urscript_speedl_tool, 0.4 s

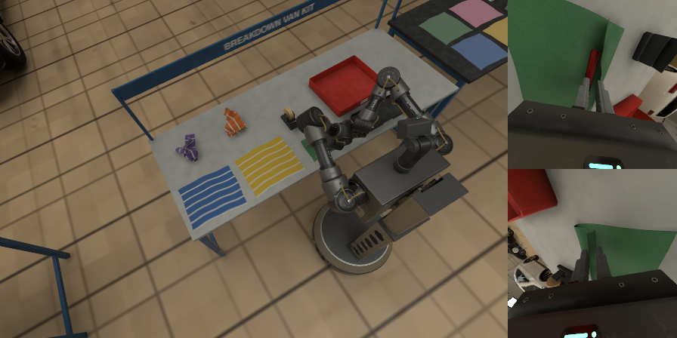R 383 1371 926, -38 77 51, 37 64 -68, 13. L 271 1371 869, -22 77 60, -37 -64 68, 13. Base. Camera 1407, -8 89 45, 100 9 0

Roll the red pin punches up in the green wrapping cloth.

speedl(in_tool([0.001, 0.024, -0.028, 0.00, -0.06, 0.00]), a=5) # right
rq_move(225) # right
speedl(in_tool([0.000, -0.027, -0.028, 0.00, -0.05, 0.00]), a=5) # left
rq_move(225) # left
set_base([0.000, 0.000, 0.000])
